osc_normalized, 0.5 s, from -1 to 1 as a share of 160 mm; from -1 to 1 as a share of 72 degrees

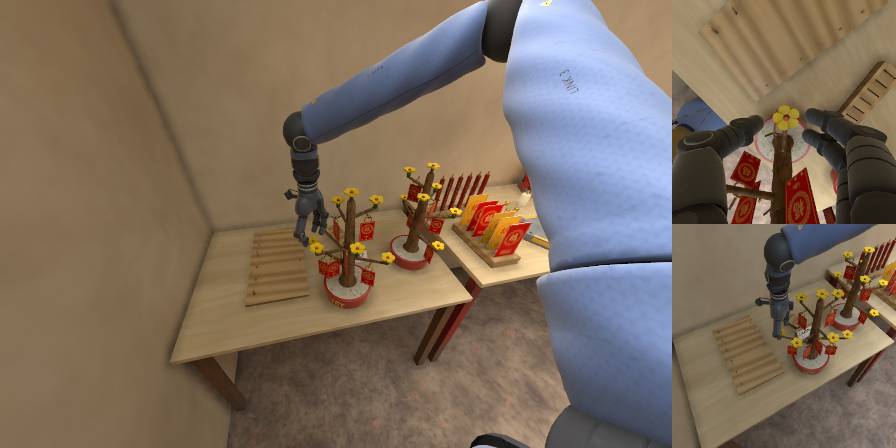R 742 -64 226, 0 0 -100, 77 -64 0, 52, tips 0 -38 176, 15 36 178, -15 36 178. Base. Head -12 37. Camera 143 -22 726, 78 -17 -61, -21 -98 0

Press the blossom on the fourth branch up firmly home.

[-0.190, 0.098, 0.724, -0.001, -0.004, 0.088, 0.21, 0.000, 0.000, 0.000, 0.000, 0.000, 0.000, 0.000, 0.000, 0.000, 0.000, 0.000, 0.000, 0.000, 0.000]
